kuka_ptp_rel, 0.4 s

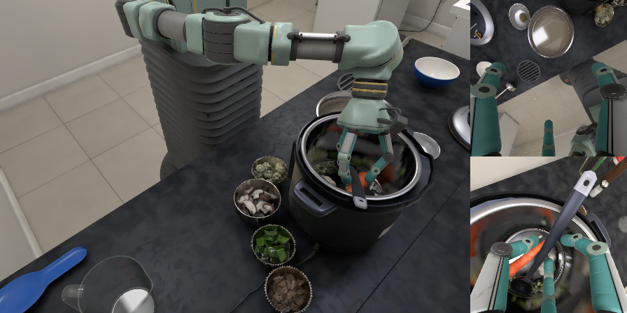R joints 102 2 -101 42 -143 109 -28, 725 -146 219, 37 -42 -83, -84 -54 -9, 44, tips 0 -27 148, 27 16 147, -27 16 147. L joints 141 23 -117 62 -101 140 -108, 494 201 470, 0 0 -100, 0 -100 0, 142, tips 0 82 147, 71 -41 147, -71 -41 147. Torso joints 291. Camera 858 -571 708, -50 43 -75, 66 75 -2

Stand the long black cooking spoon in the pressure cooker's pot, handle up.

R: PTP_REL {A1 5.66, A2 -0.14, A3 0.86, A4 -4.08, A5 5.95, A6 6.54, A7 -9.08}
R: GRIP(65.5)
R: SET_thumb({thumb_x 0.0, thumb_y -4.2, thumb_z 0.0})
R: SET_index({index_x 1.7, index_y 0.7, index_z 0.3})
R: SET_middle({middle_x -1.2, middle_y 1.3, middle_z 0.2})
